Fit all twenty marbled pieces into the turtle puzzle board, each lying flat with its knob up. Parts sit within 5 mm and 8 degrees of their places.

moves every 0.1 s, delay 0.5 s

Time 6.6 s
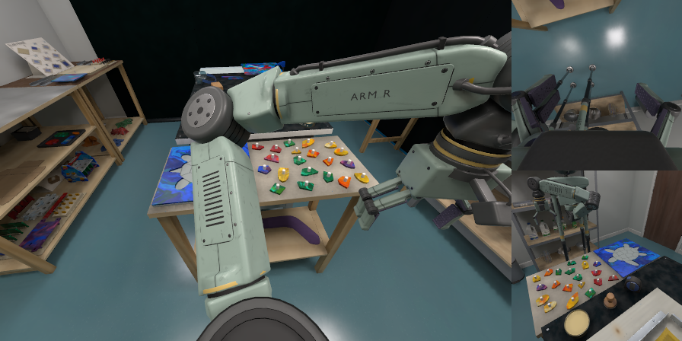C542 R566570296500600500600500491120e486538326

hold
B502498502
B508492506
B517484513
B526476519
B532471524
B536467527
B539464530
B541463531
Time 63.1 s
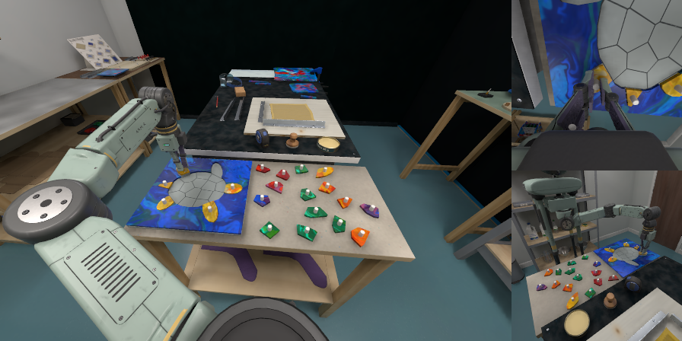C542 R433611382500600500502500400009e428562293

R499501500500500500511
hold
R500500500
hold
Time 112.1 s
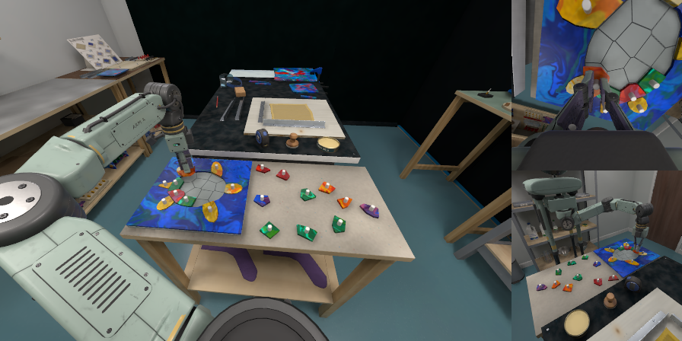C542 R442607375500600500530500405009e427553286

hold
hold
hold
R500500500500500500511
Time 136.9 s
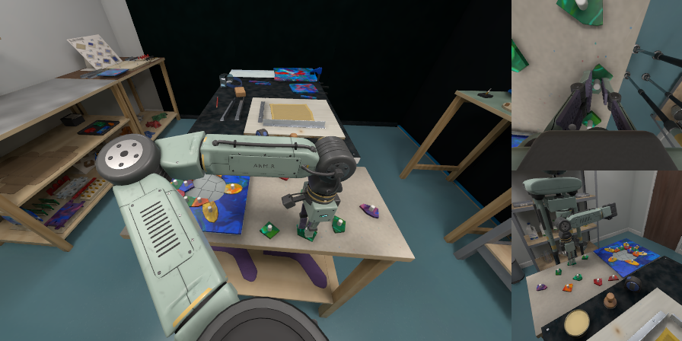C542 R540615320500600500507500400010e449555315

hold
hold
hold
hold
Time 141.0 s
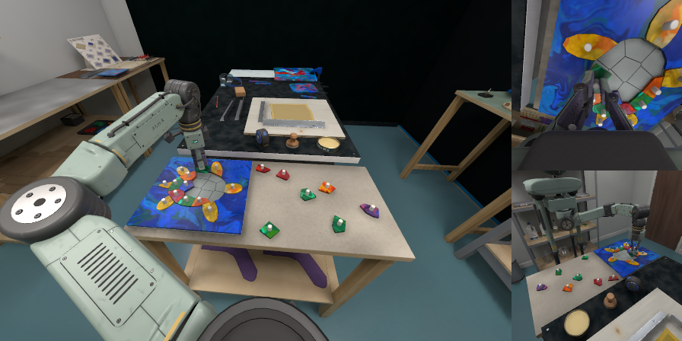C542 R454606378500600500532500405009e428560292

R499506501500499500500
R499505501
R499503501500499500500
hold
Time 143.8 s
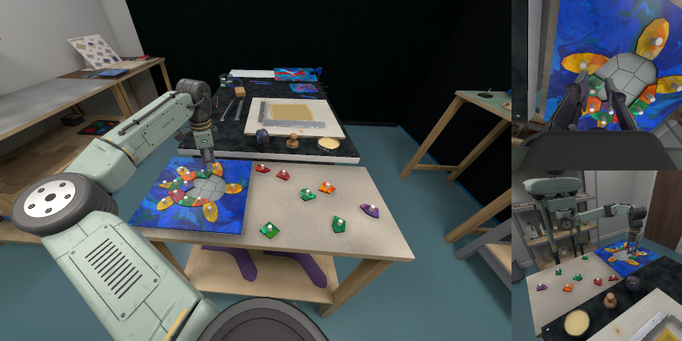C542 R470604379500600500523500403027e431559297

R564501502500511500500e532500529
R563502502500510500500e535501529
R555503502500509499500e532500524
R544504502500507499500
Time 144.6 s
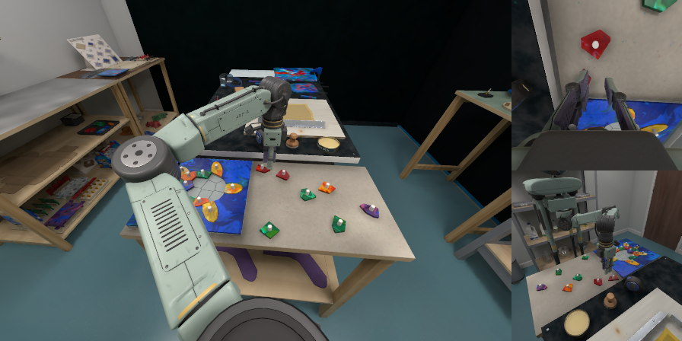C542 R522605380500600500494500400027e456557320

R500501500
hold
hold
hold
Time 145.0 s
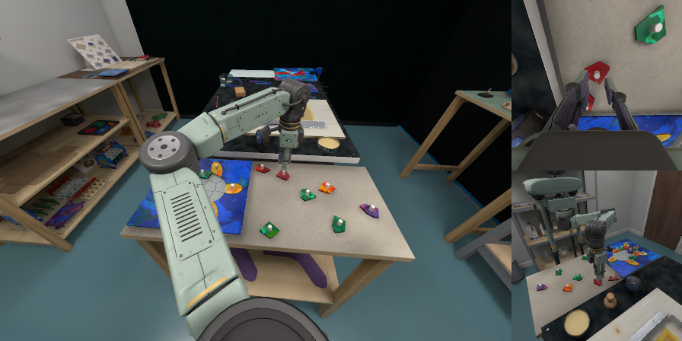C542 R530606381500600500490500401027e461558324

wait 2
R500504499
R501508498
R501515499
R500519499e498505500
R500517499e498505500
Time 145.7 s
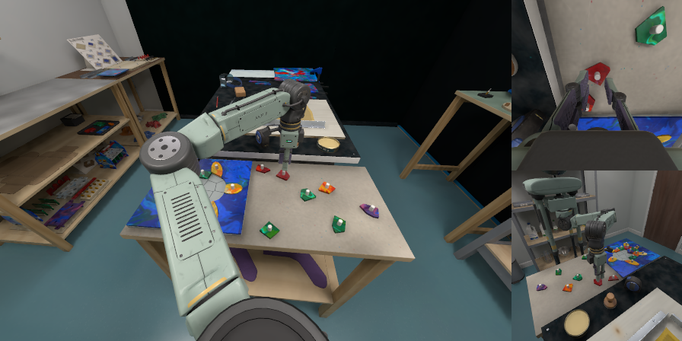C542 R530606381501600500490500401027e461559324

R500511500500500500480
R500506500
hold
hold
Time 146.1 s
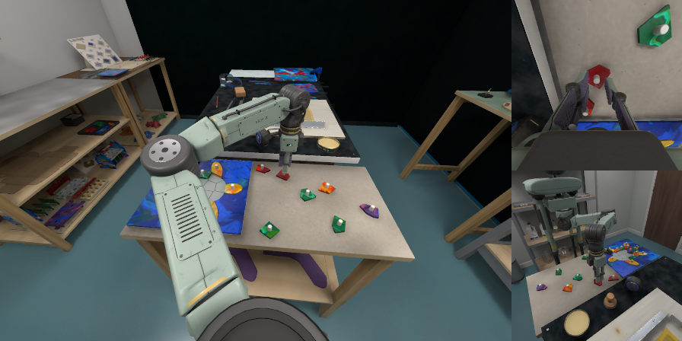C542 R530612380501600500490500401027e460561324

hold
hold
hold
hold
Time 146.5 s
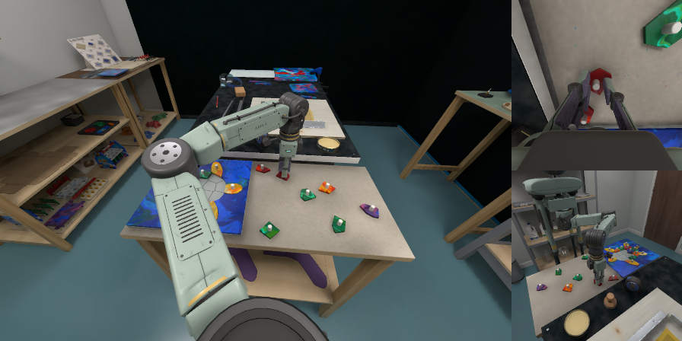C542 R530615380500600500490500401015e460562324

hold
hold
hold
hold
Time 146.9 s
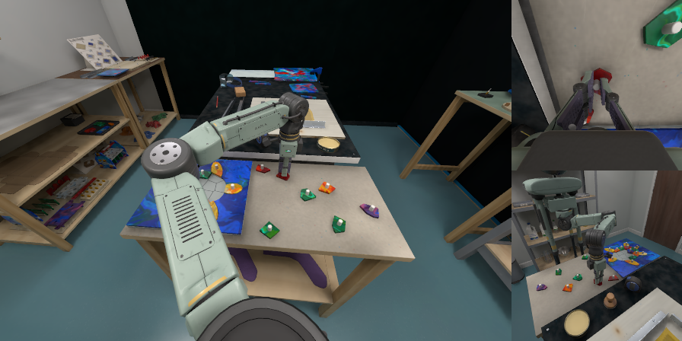C542 R530615380501600500490500401010e460562324

hold
R500497500
R499493500
R496483499500498500500
R490475497500493500500
R477476493500483500500e484485486
R462483489500473500500e474484478
R451490486500466500500
R444495484500461500500
R442499483499458500500e463494462
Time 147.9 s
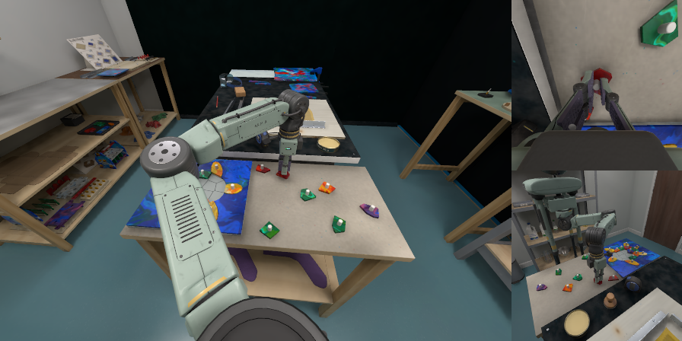C542 R528609380501600500494500400010e459560323

R442500482499458500500e467492461
R442500483499459500500e470494460
R442500483499459500500e474493459
R441500482499457501500e477493458
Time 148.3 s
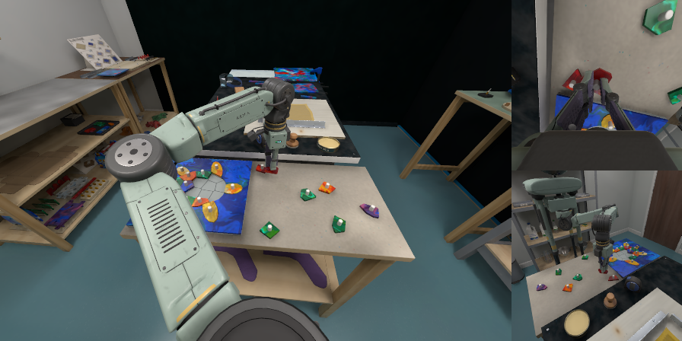C542 R512604375501600501534501406010e445555311

R443500483500459501500e481493460
R443501483500459500500e484494462
R447501485499462500500e488495466
R456501487499469500500e492495473
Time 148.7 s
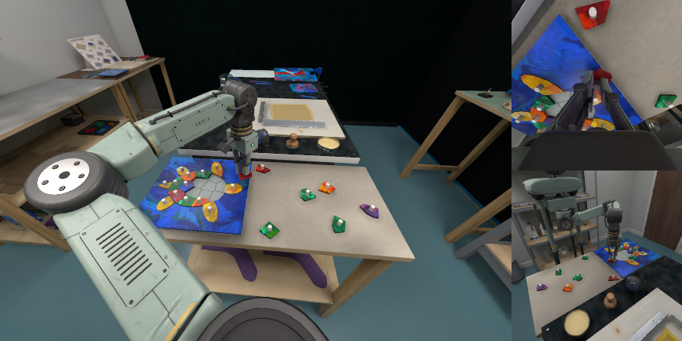C542 R487604367501600501582500443010e431552293

R469502491500478501500e495497481
R480502494500486501500
R491502498500493500500
R497501499
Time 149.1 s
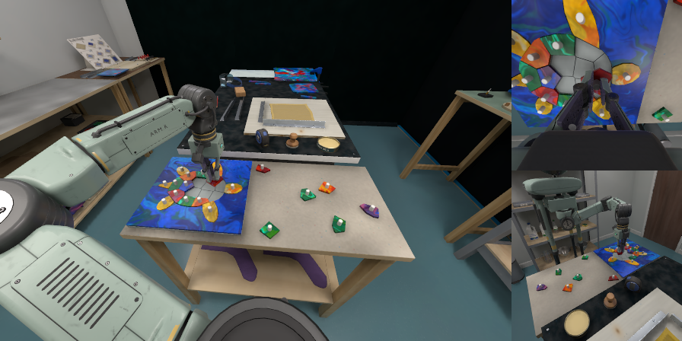C542 R462604360500600501600500501010e424550276

hold
R500500500
hold
hold
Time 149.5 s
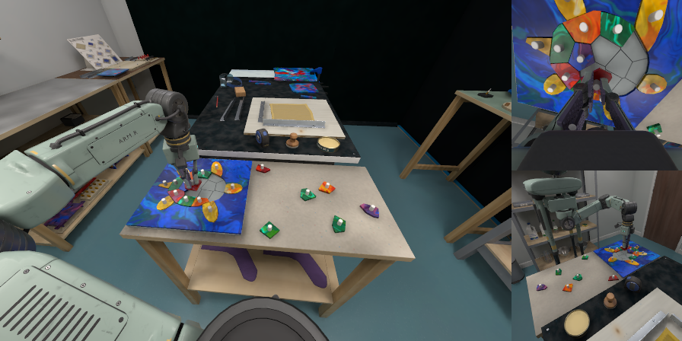C542 R450604357500600500595500530010e422549270

hold
hold
R500504500500501500500
R500508501500502500500
R500511501
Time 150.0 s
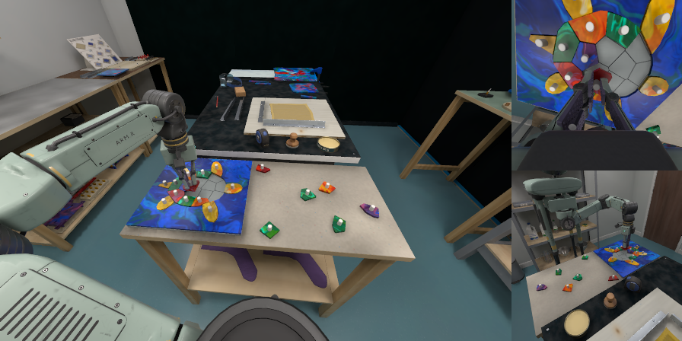C542 R450605357500600500595500531010e422549270

R500513500
R500512499
R500509500
R500506500
R499505499
hold
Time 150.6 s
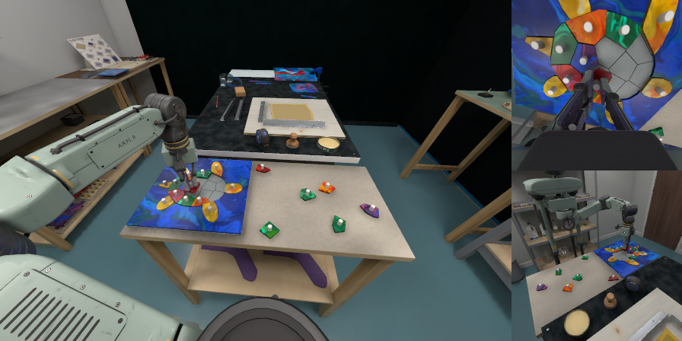C542 R450608357500600500596500529010e421552271

hold
hold
R500500500500500500510
hold
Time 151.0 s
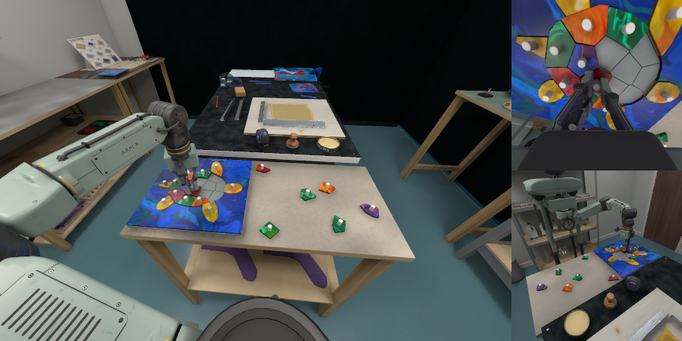C542 R450612357500600500596500529010e421553271

hold
hold
hold
hold
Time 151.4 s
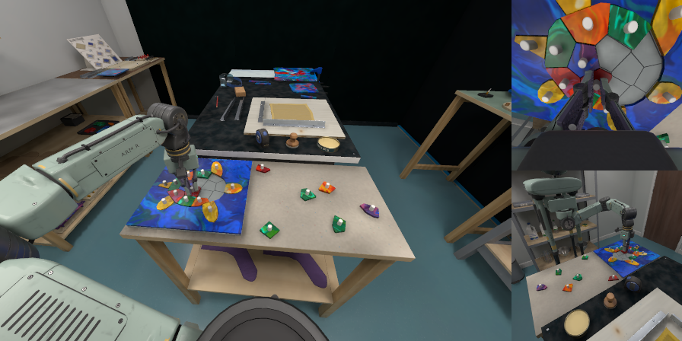C542 R449612356500600500596500529012e421554270

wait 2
R500499500
R500496500
R500492500e502493500
R500487500
R502485500500501500507
R506487500500502500500
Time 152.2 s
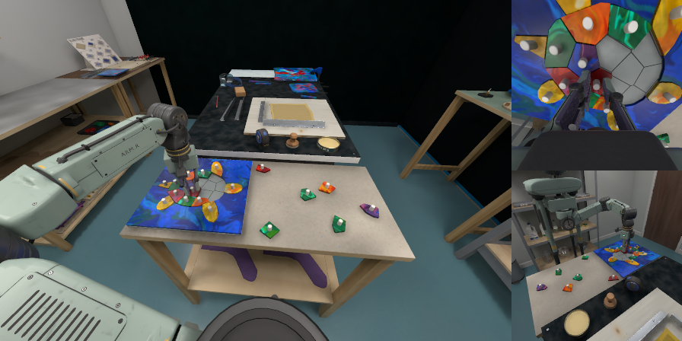C542 R449612356500600500596500529020e421554270

R518490498500505500500
R535493496500509500500e505493508
R549496494499512500500e507492514
R560498493499515500500e509493520
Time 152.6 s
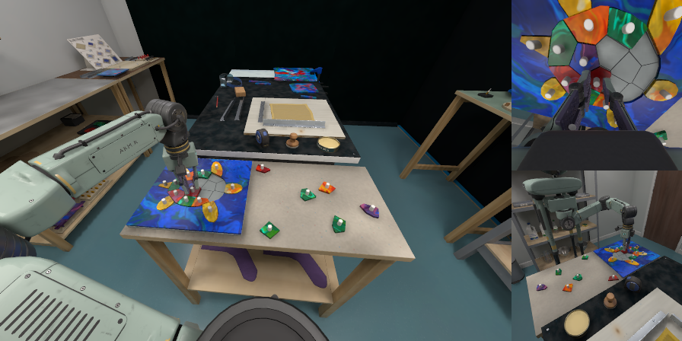C542 R449608356500600501596500529020e421551270

R565499492500517500500e511495524
R564500492500517500500e513496527
R564500493500516500500e515501533
R565500493500516499500e516513540
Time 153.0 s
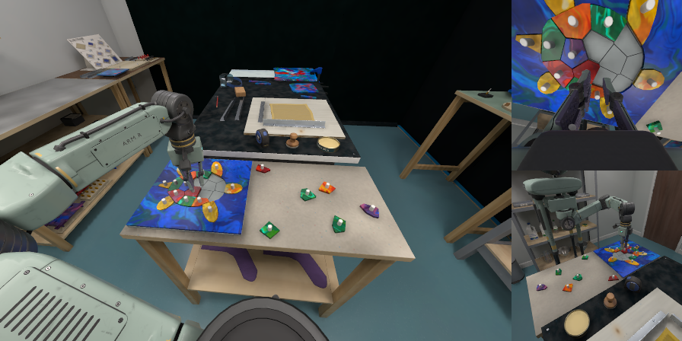C542 R460604355500600501598500520021e423548274

R565500492500517499500
R564500492500517499500
R565500492500517499500e533497540
R567500492500517499500e538495540
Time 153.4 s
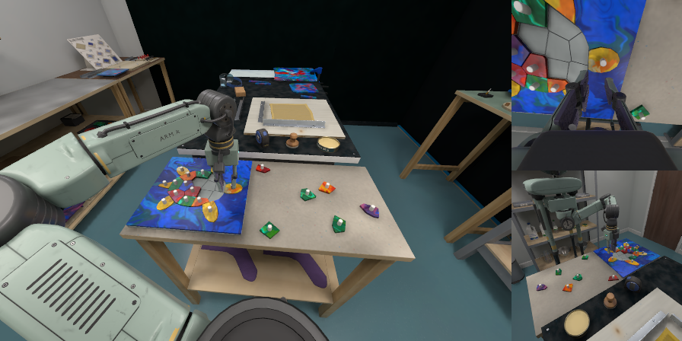C542 R487604352499600500600501496027e429546286

R566500493500517500500e543495539
R566500493500517500500e547497538
R565500492500517499500e549499534
R566500492500517499500e552500531
